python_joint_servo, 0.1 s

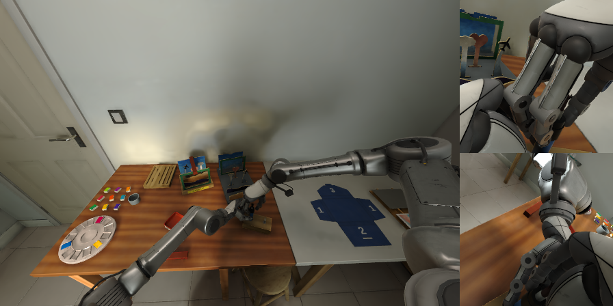R joints 66 67 -88 116 102 -37 -44, 523 -200 116, 0 -2 -100, -3 100 -2, 26, tips 15 30 134, 25 72 135, 6 71 135, -11 43 68. L joints 28 13 -45 83 -134 35 -136, 522 -192 73, -20 -76 -62, -97 26 0, 3, tips 16 -37 133, 17 -65 135, 7 -48 67, -11 -47 60. Torso joints 792. Base. Camera 141 -20 726, 79 -16 -59, -19 -98 0
right.servo_j([1.154, 1.169, -1.533, 2.022, 1.788, -0.638, -0.763])
right.gripper.move(0.026)
right.move_thumb(0.015, 0.030, 0.134)
right.move_index(0.025, 0.072, 0.135)
right.move_middle(0.006, 0.071, 0.135)
right.move_ring(-0.011, 0.043, 0.068)
left.servo_j([0.492, 0.219, -0.784, 1.456, -2.335, 0.606, -2.369])
left.gripper.move(0.003)
left.move_thumb(0.016, -0.037, 0.133)
left.move_index(0.017, -0.065, 0.135)
left.move_middle(0.007, -0.048, 0.067)
left.move_ring(-0.011, -0.047, 0.060)
torso.move(0.792)
base.move(0.000, 0.000, 0.000)

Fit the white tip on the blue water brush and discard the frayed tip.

right.servo_j([1.055, 1.226, -1.541, 2.145, 1.259, -0.500, -0.085])
right.move_thumb(0.015, 0.029, 0.134)
right.move_middle(0.007, 0.072, 0.136)
right.move_ring(-0.011, 0.043, 0.071)
left.servo_j([0.492, 0.218, -0.783, 1.457, -2.338, 0.609, -2.367])
left.gripper.move(0.000)
left.move_thumb(0.021, -0.077, 0.113)
left.move_index(0.026, -0.024, 0.111)
